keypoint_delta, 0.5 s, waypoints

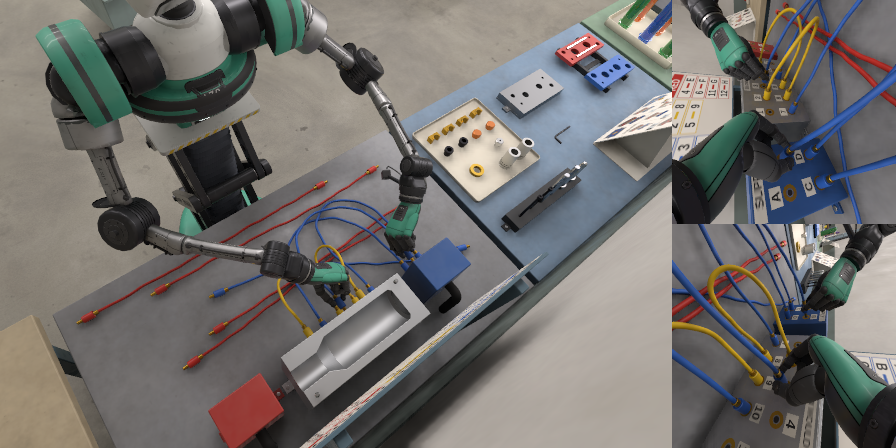R 106 956 288, 36 77 -52, 81 1 58, 4, tips 16 33 124, 17 60 125, 7 45 63, -10 42 56, -22 41 51. L 285 956 423, 45 77 -46, 72 0 70, 4, tips 13 -34 124, 18 -60 126, 7 -45 63, -10 -43 56, -22 -42 51. Base. Camera 1068, 9 89 46, 99 -10 0

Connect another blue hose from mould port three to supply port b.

R505499492503500503496500498t502518494i502483493m500500500r500500500l500500500 L504499490499500501506500506t503481493i502520492m500500500r500500500l500500500 B500500500
